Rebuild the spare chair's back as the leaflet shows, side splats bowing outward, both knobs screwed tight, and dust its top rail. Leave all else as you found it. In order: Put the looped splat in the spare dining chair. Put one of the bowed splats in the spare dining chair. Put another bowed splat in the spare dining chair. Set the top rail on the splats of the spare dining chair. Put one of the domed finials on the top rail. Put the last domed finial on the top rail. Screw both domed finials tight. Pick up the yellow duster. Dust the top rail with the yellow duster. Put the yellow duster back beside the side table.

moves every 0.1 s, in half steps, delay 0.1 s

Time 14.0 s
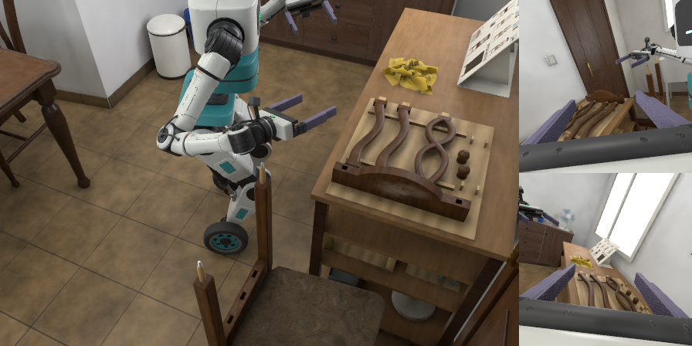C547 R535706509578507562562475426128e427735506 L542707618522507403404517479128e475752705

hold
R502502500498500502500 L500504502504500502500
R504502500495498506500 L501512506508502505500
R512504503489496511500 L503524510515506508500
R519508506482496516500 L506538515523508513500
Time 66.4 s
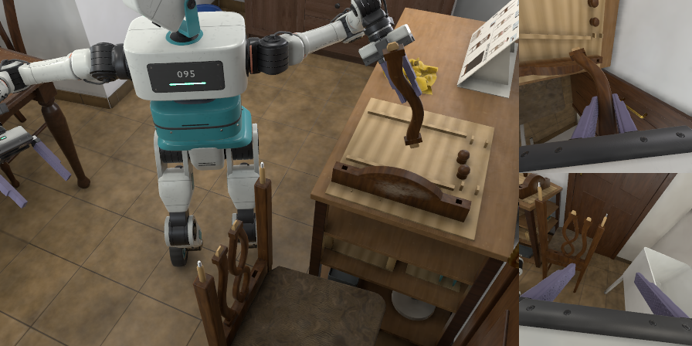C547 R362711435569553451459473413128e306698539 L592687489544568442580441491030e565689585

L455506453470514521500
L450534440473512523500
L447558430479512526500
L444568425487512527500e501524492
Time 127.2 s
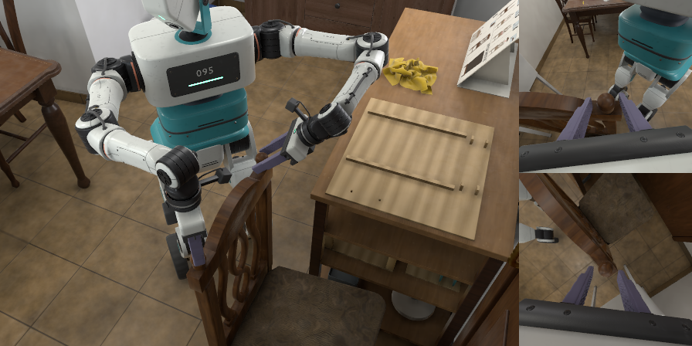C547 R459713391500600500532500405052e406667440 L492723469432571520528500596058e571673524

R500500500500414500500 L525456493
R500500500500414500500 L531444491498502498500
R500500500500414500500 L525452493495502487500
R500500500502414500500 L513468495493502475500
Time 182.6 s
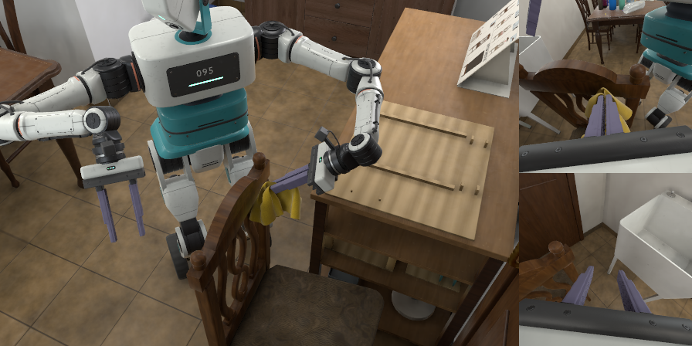C547 R420711399517574435403500475052e337678459 L502726448422561513516500599004e565687514

hold
hold
hold
hold
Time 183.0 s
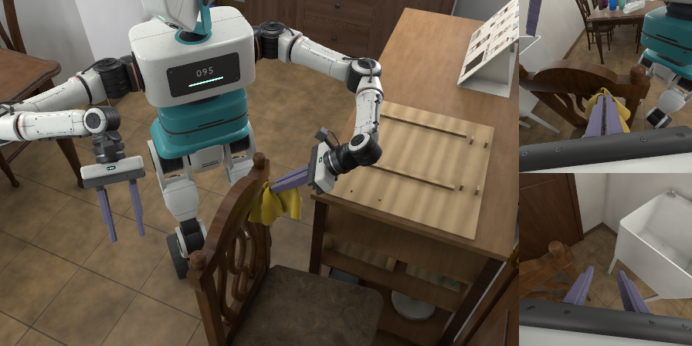C547 R420711399517574435403500475052e337678459 L502726448422561513516500599004e565687514

hold
hold
hold
hold
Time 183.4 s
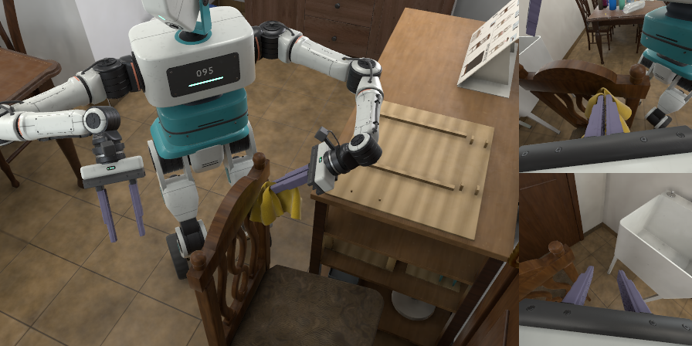C547 R420711399517574435403500475052e337678459 L502726448422561513516500599004e565687514

hold
hold
hold
hold
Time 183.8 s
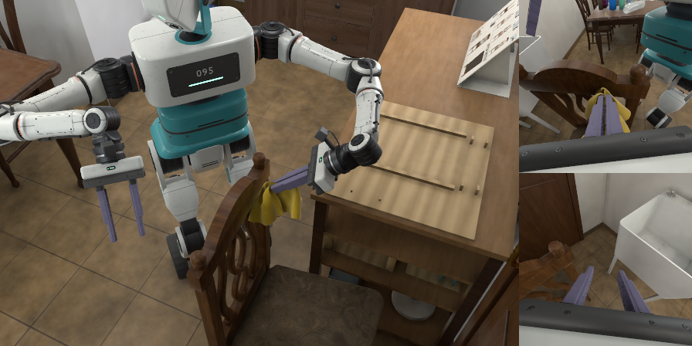C547 R420711399517574435403500475052e337678459 L502726448422561513516500599004e565687514

hold
hold
hold
hold
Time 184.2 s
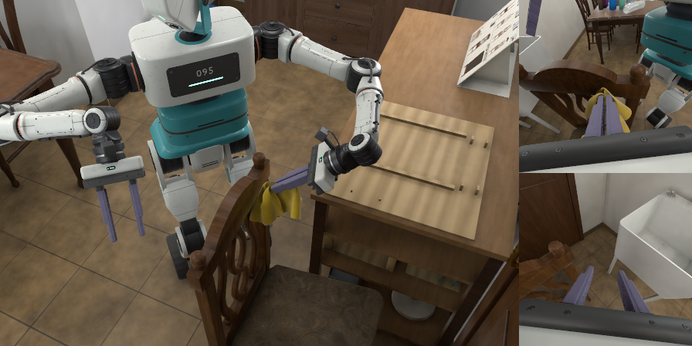C547 R420711399517574435403500475052e337678459 L502726448422561513516500599004e565687514

hold
hold
hold
hold
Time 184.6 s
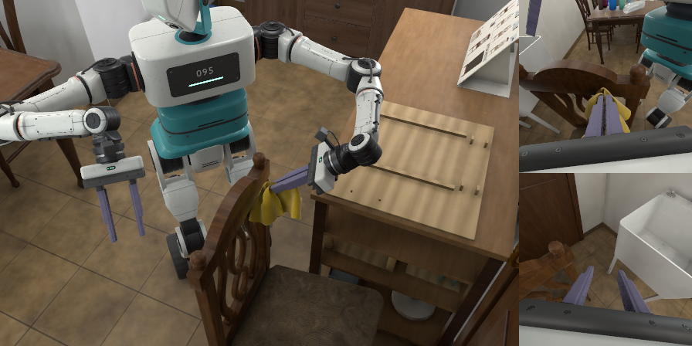C547 R420711399517574435403500475052e337678459 L502726448422561513516500599004e565687514

hold
L513502506494502497500
L530502515487504494500
L551502530477506489500
L566504539467508486500
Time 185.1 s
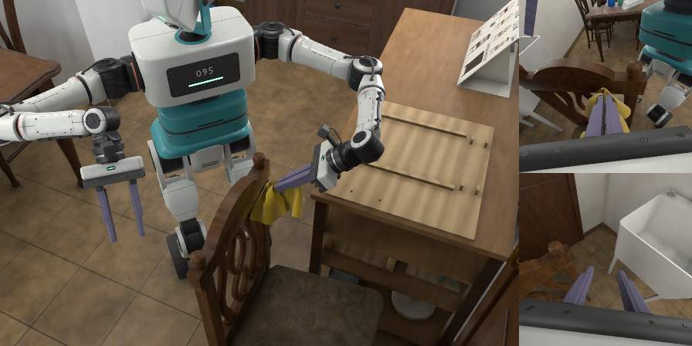C547 R420711399517574436403500475052e337678459 L505726450424564511517504598004e567686517

L574506544464508484500
L575506547466508482500e537490589
L573504546466510482500e530488592
L574502544464510482500
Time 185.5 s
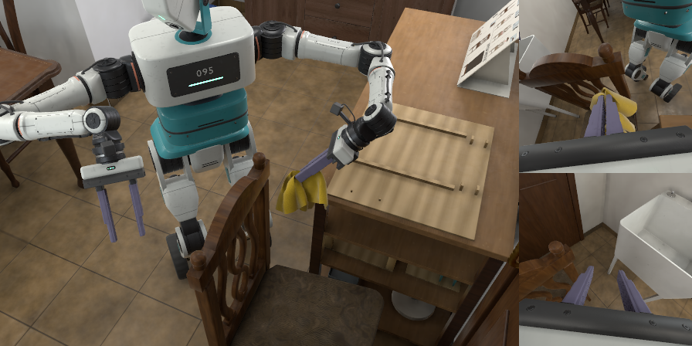C547 R420711399517574436403500475052e337678459 L521727459432574496525527593004e577685536

L573504546466510482500
L573502548468510480500
L571502548468510478500
L571500548466508478500
